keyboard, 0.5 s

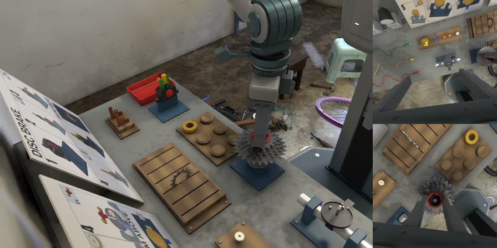R 127 467 489, 0 100 1, 32 -1 95, 41. L 253 267 236, 0 100 0, -50 0 87, 128. Base. Camera 1430, -5 66 75, 100 8 0

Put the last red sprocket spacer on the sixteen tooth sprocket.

R> d1 f1 z13
